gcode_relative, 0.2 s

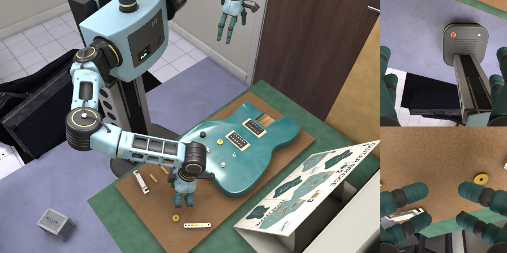R 477 -368 73, -20 -15 -97, 65 -76 -2, 26, tips 19 -21 109, 19 21 109, -19 21 109, -19 -21 109. L 350 216 300, 0 0 -100, 0 -100 0, 112, tips 19 66 131, 19 -66 131, -19 -66 131, -19 66 131. Base. Camera 765 -709 1016, -34 50 -80, 85 53 -3

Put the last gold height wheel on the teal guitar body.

T1 G91 G1 X3.4 Y-35.6 Z-17.1 A-0.4 B-0.1 C0.4 S26.6
T2 G91 G1 X0.0 Y-0.4 Z0.1
